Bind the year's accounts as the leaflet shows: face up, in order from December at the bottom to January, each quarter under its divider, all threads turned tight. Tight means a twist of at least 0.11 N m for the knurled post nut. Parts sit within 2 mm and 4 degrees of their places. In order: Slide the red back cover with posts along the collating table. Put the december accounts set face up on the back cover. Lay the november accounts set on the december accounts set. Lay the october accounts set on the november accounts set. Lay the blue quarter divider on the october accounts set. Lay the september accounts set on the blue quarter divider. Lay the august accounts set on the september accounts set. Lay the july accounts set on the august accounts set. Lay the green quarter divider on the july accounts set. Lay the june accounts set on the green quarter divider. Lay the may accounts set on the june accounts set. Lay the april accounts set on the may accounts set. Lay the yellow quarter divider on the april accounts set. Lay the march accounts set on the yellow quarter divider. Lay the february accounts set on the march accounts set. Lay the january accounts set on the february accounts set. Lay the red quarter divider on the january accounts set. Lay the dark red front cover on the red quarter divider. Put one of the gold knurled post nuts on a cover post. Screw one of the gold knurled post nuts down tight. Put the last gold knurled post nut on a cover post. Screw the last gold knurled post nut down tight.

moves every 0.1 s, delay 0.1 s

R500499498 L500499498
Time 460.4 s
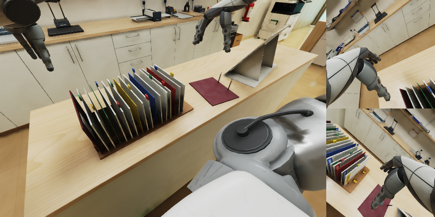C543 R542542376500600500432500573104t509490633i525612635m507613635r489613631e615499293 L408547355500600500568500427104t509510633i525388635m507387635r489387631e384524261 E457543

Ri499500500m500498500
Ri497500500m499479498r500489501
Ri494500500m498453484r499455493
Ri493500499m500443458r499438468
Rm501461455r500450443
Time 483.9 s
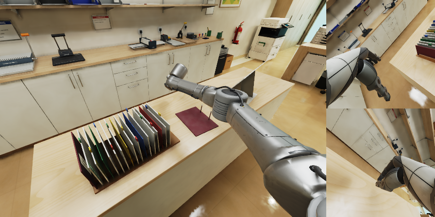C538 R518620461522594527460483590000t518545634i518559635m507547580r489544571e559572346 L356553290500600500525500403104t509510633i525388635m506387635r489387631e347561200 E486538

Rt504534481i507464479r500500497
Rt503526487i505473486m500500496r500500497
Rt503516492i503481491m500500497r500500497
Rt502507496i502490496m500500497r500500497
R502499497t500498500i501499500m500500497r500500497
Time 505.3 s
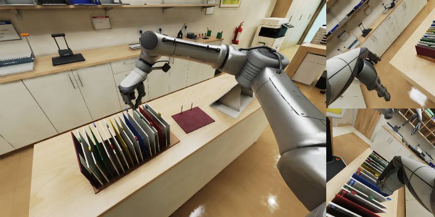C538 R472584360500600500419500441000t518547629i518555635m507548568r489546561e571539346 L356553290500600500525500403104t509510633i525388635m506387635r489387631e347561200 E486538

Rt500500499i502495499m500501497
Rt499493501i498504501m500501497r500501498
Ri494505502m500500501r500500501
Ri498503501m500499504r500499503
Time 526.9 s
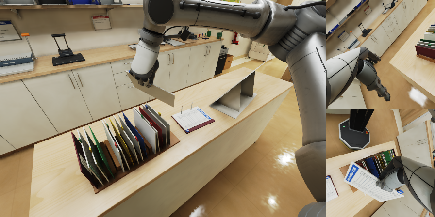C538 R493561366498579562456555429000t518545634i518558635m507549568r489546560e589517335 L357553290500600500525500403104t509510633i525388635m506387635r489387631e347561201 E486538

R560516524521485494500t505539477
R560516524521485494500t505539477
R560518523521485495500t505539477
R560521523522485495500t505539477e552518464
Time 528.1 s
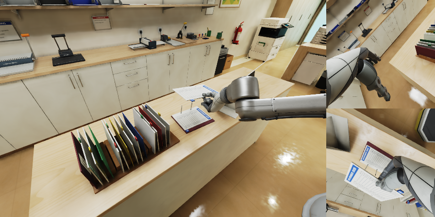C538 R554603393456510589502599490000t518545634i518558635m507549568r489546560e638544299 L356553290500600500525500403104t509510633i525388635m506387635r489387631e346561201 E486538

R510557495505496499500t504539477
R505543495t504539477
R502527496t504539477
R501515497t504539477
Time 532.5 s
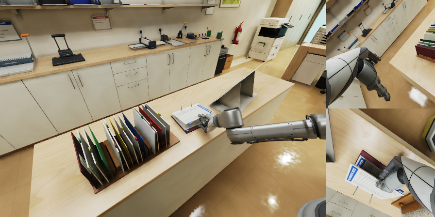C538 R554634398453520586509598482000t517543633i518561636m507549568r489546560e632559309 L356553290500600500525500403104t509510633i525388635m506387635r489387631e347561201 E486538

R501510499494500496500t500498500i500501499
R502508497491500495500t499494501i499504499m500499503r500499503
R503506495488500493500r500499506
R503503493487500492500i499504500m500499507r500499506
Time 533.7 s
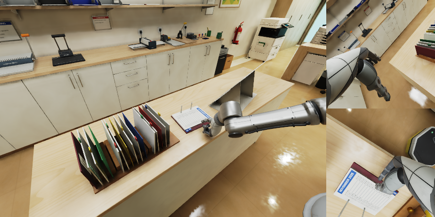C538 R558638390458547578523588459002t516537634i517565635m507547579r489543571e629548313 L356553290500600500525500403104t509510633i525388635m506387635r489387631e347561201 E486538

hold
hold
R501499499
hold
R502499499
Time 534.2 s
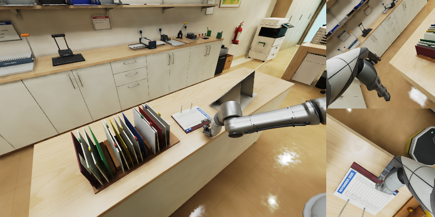C538 R558638390458547578523588459003t516537634i517564635m507547580r489543571e629548313 L356553290500600500525500403104t509510633i525388635m506387635r489387631e347561201 E486538

hold
hold
hold
R501492492t500502500i500497500
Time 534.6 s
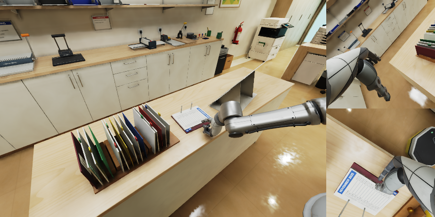C538 R558638390458547578523588459003t516537634i517564635m507547580r489543571e629547313 L356553290500600500525500403104t509510633i525388635m506387635r489387631e347561201 E486538

R499482486499501500500t500506498i501493498
R486470489497503501500t500501500i500499500
R472462497495506502500t500501500i500498500
R463457504489513503500t501509497i502490497m500500498r500500498
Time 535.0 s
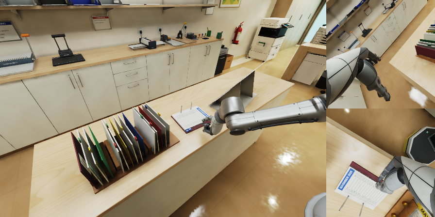C538 R553627386460549578520587455000t517540634i517561635m507547580r489543571e628542313 L356553290500600500525500403104t509510633i525388635m506387635r489387631e346561201 E486538

R461457506483519503500t500500501i500501501m500500501r500500501
R460458506479523504500m500500501r500500501
R462460504477525505500i499505501e460477531
R463462503477525505500e458479529
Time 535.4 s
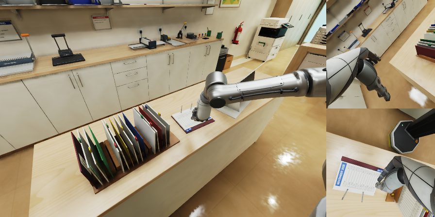C538 R537610388483570569493569428000t517540635i517562636m507547580r489543571e616533324 L356553290500600500525500403104t509510633i525388635m506387635r489387631e347561201 E486538

R462462503477525505500
R461465502477525505500
R459467501478525505500
R458471499478524505500
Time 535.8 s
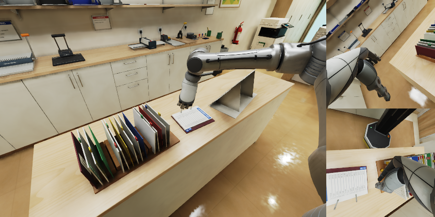C538 R523598388497586550465546418000t517540635i517562635m507547580r489543571e599528334 L356553290500600500525500403104t509510633i525388635m506387635r489387631e347561201 E486538

R458474496478524505500e459495518
R458480492478525506500e462496515
R457487488479524505500
R456496483480523505500
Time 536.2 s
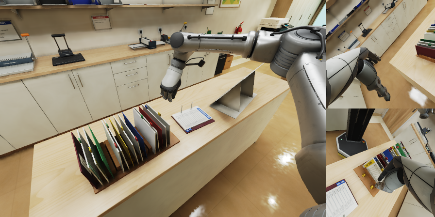C538 R506590384503598521435518426000t517540635i517562635m507547580r489543571e584526340 L356553290500600500525500403104t509510633i525388635m506387635r489387631e347561200 E486538

R456503481482521505500
R463514483487515504500e480513509
R471522486493508503500e483512507
R484522491497503502500
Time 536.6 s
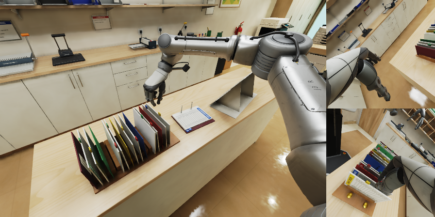C538 R489595377501600500420501440000t517540635i517562635m507547580r489543571e576530343 L356553290500600500525500403104t509510633i525388635m506387635r489387631e347561200 E486538

R495516495
R501509498
hold
hold
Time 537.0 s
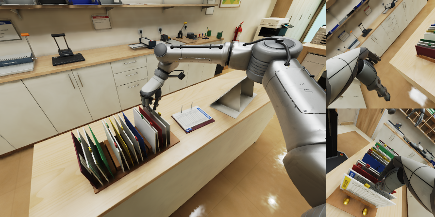C538 R487599376500600499419500441000t517540635i517562635m507547580r489543571e575533344 L356553290500600500525500403104t509510633i525388635m506387635r489387631e347561200 E486538

R501500499
hold
hold
R501501499
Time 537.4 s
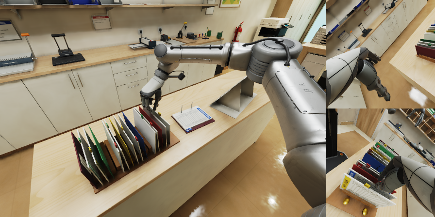C538 R487600376500600500419500441000t517540635i517562635m507547580r489543571e575533344 L356553290500600500525500403104t509510633i525388635m506387635r489387631e347561200 E486538

R502503499
R502507499
R501510499
R501512499
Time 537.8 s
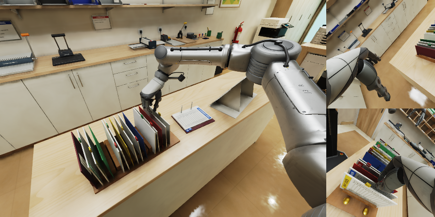C538 R487603376500600500419500441000t517540635i517562635m507547580r489543571e575534344 L356553290500600500525500403104t509510633i525388635m506387635r489387631e347561200 E486538

R502511499
R503510500
R504509501
R505508502e498504501
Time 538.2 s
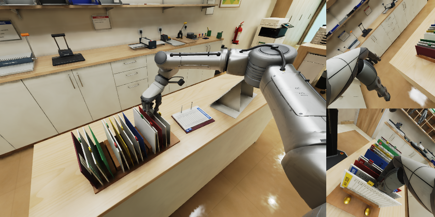C538 R488607376500600500419500441000t517540635i517562635m507547580r489543571e575537345 L356553290500600500525500403104t509510633i525388635m506387635r489387631e347561200 E486538

R504505501
R503501500
R502500500
hold
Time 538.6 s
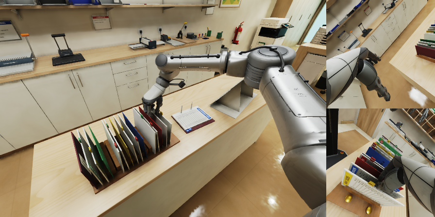C538 R489609377500600500419500441000t517540635i517562635m507547580r489543571e575538345 L356553290500600500525500403104t509510633i525388635m506387635r489387631e347561200 E486538

hold
R501499499t501503500i500499500
Rt501506500i500496500
Rt501506500
Rt500501500
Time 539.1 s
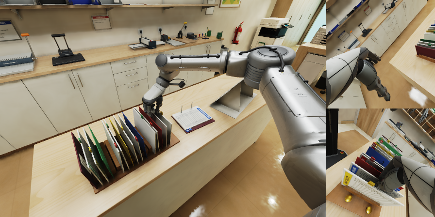C538 R489609377500600500419500441000t517543635i517561636m507547580r489543571e575538345 L356553290500600500525500403104t509510633i525388635m506387635r489387631e347561200 E486538

Rt502516493i503484493m500500498r500500498
Rt504532484i506469484m500500496r500500497
R501498499t506543474i509461474r500500497
R501493499t506541475m500500497r500500497
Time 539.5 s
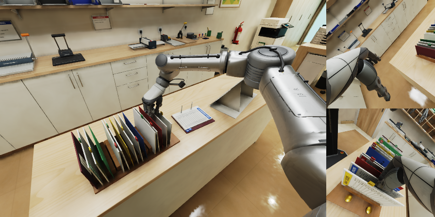C538 R489609377500600500419500441000t518545634i518558635m507547577r489543569e575538345 L356553290500600500525500403104t509510633i525388635m506387635r489387631e347561200 E486538

R502485499t506541476m500500497r500500497
R502471499t506541476m500500497r500500497
R501458499t506540476i509461475m500500497r500500497e499480496
R501445499t506541476m500500497r500501497e496472495
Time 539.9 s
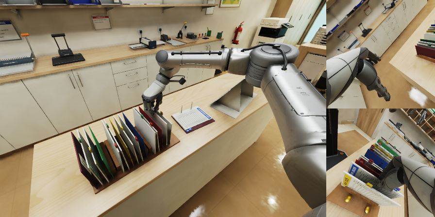C538 R489598377500600500419500441000t518545634i518558635m507547573r489543565e576533343 L356553290500600500525500403104t509510633i525388635m506387635r489387631e347561200 E486538

R501436499t506541476m500500497r500501497e496470493
R501432499t506540476m500500497e494471493
R502431499501499499500t506540476m500500497r500501498e491471493
R508433500506496498500t506540476m500501498e494470491
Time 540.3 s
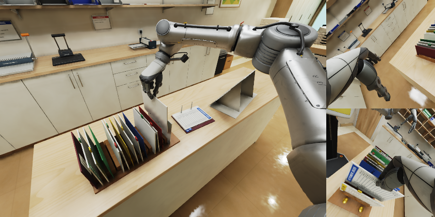C538 R489575377500600500419500441000t518545634i518558635m507547570r489545562e575520340 L356553290500600500525500403104t509510633i525388635m506387635r489387631e347561200 E486538

R515441501512492497500t506540476m500501498r500501499e499471489
R530465503518487496500t505540476r500502499e513479488
R544491507523483495500t505540476e528489487
R550512509525481494500t505540476e537499487
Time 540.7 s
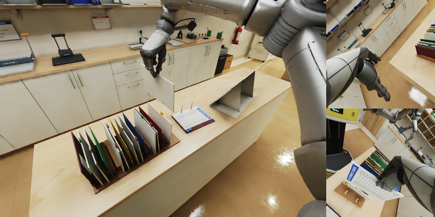C538 R497556379503598520429516432000t518545634i518558635m507549568r489547560e582511335 L357554290500600500525500403104t509510633i525388635m506387635r489387631e348561201 E486538

R549521509525481493500t505540476e540504486
R547526508526482493500t505540476e542508484
R547527508526481494500t505540476e545511481
R546528508526481494500t505540476e546514478
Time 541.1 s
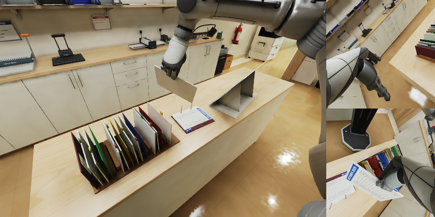C538 R519566385499581559454552428000t518545634i518558635m507549568r489547560e600513327 L356553290500600500525500403104t509510633i525388635m506387635r489387631e347561200 E486538

R547529508526481494500t505540476
R546533507526481494500t505540476
R544536506526481494500t505540476
R540540505526482494500t505540476
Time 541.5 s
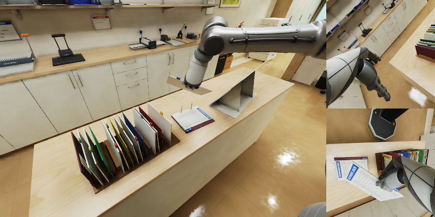C538 R535576390488558580475577441000t518545634i518558635m507549568r489547560e619522316 L356553290500600500525500403104t509510633i525388635m506387635r489387631e347561201 E486538

R537542505527482495500t505540476
R534546503527481495500t505540476
R531549501526481494500t505540476
R528555500524483495500t505540476
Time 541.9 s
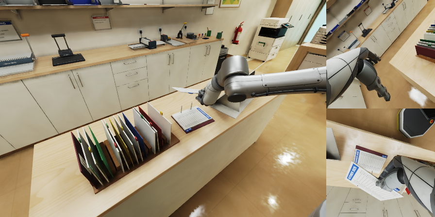C538 R550596393466524591497596473000t518545634i518558635m507549568r489547560e633534305 L356553290500600500525500403104t509510633i525388635m506387635r489387631e347561201 E486538

R524559498520485496500t505540476
R518557495513490498500t505540476
R512549494507495499500t505540476
R507534496t505540476
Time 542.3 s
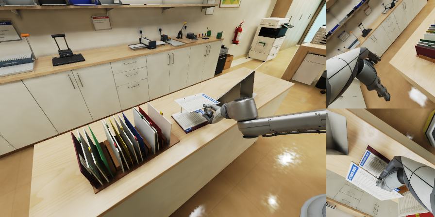C538 R556615392453508588503600492000t518545634i518558635m507549568r489547560e637549301 L356553290500600500525500403104t509510633i525388635m506387635r489387631e346561201 E486538

R503520497t505540476
R502509499t505540476
R501504499t505540476
Rt505540476
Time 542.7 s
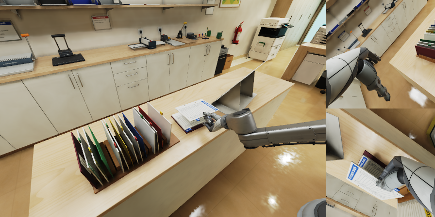C538 R557623391453507588504600494000t518545634i518558635m507549568r489547560e637553301 L356553290500600500525500403104t509510633i525388635m506387635r489387631e347561201 E486538

Rt505540476
Rt505540476
Rt505540476
Rt505540476i509460474
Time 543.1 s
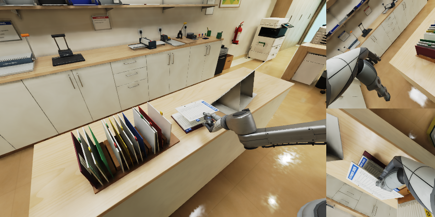C538 R557623391453507588503600494000t518545634i518558635m507549568r489547560e637553301 L356553290500600500525500403104t509510633i525388635m506387635r489387631e347561201 E486538

Rt505540476
Rt505540476
R500499499t505540476
Rt505540476
Rt505540476
Rt505540476
Rt505540477
R498500503t505540477
R495501509501500500500t505540476
R493502513502500500500t505540476
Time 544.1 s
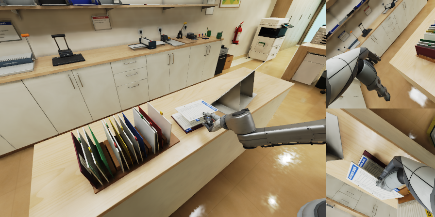C538 R555624394453507588503600494000t518545634i518558635m507549568r489547560e636554303 L356553290500600500525500403104t509510633i525388635m506387635r489387631e347561201 E486538

R493502514502500500500t505540476
R494502510502500500500t505540477
R498502505t505540477
R500504501t505540477
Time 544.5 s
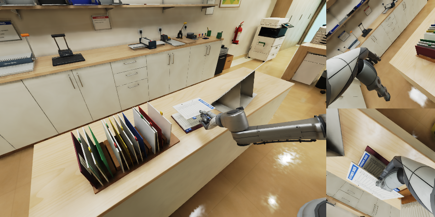C538 R554625398453505588504600496000t518545634i518558635m507549568r489547560e634557306 L356553290500600500525500403104t509510633i525388635m506387635r489387631e347561201 E486538

R501506499500500500500t505540477
R501507499499500499500t505540477
R501506499498500499500t505540477
R500504499t505540477
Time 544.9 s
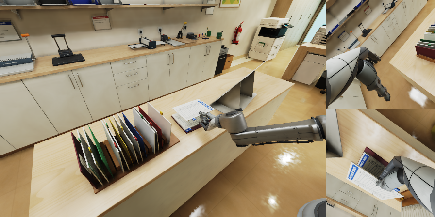C538 R554628398453507588505600495000t518545634i518558635m507549568r489547560e634559307 L356553290500600500525500403104t509510633i525388635m506387635r489387631e347561201 E486538

R499503498t505540477
R499502499t505540477
R500502500t505540477
R501502500500500499500t505540477
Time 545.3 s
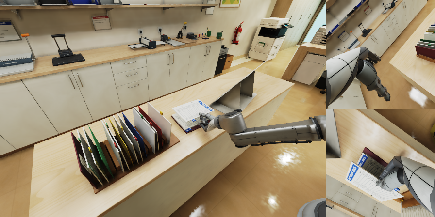C538 R553629398453507588505600494000t518545634i518558635m507549568r489547560e633560307 L356553290500600500525500403104t509510633i525388635m506387635r489387631e347561201 E486538

R501501500499500499500t505540477
Rt505540477
Rt505540477
Rt505540477
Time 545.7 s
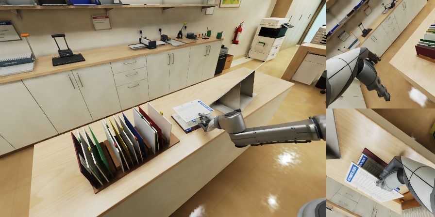C538 R554630398453508588505600493000t518545634i518558635m507549568r489547560e633559308 L356553290500600500525500403104t509510633i525388635m506387635r489387631e347561201 E486538

Rt505540477
Rt505539477
R500497500498500499500t505539477
R501493500494500497500t504540477
R501493499493501496500t504539477
R500497498t504539477
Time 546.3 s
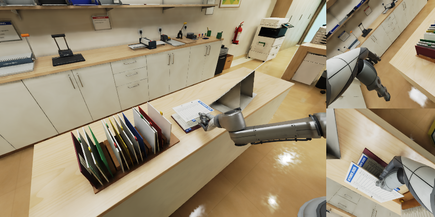C538 R554628398453515587509599488000t518545634i518558635m507549568r489547560e632554309 L356553290500600500525500403104t509510633i525388635m506387635r489387631e347561201 E486538

R500501498t504539477
R500502498499500500500t504540477
R500501499t504539477
R500501500t504539477
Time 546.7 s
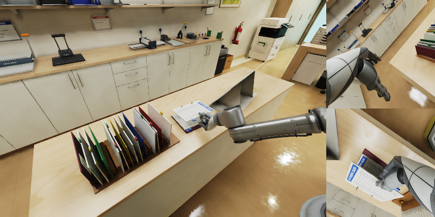C538 R553629398454517587509599486000t518545634i518558635m507549568r489547560e631553310 L356553290500600500525500403104t509510633i525388635m506387635r489387631e347561201 E486538

Rt504539477
R501500499t504539477
Rt504539477
R501499499500500500500t504539477
Rt504539477
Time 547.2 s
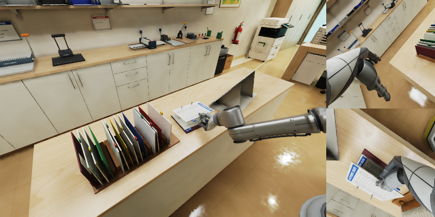C538 R554630398454517587510598485000t518545634i518558635m507549568r489547560e631553310 L356553290500600500525500403104t509510633i525388635m506387635r489387631e347561201 E486538

Rt504539477
Rt504539477
R501501499499500500500t501521491i504478490
R501506499498500499500t500499500i500499500
R500510499497500499500i500501500
R500511500496500499500
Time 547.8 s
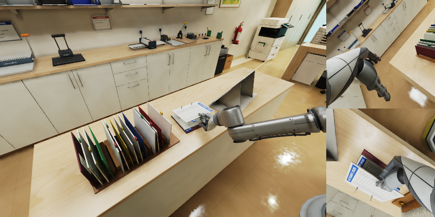C538 R554631398454520586510598483000t517543634i518560636m507549568r489547560e630553312 L356553290500600500525500403104t509510633i525388635m506387635r489387631e347561201 E486538

R500511500496499499500t500500499i500500499
R501511500496499498500i500500499
R501509498494500497500t500499500
R502505495490500495500e486481514
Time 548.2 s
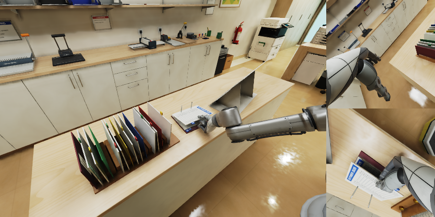C538 R554637398454527584513596476000t517543634i518562635m507549568r489547560e628553314 L356553290500600500525500403104t509510633i525388635m506387635r489387631e347561201 E486538

R503503493487500493500e485472515
R504501492486500492500e482471516
R505500491489500494500e486477511
R506499490494501497500i499499500e495487503
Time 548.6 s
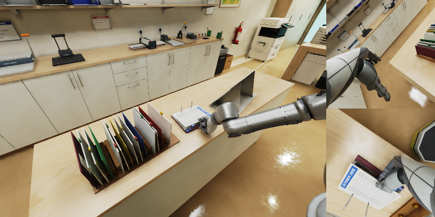C538 R555639395456545578522589461000t517542634i518562635m507548568r489547560e623542319 L356553290500600500525500403104t509510633i525388635m506387635r489387631e347561201 E486538

R508497486
R510491480t500498500m500500502r500498504
R502480479499501500500m500499508r500497507
R487466483498502500500t500498500m500499506r500497507
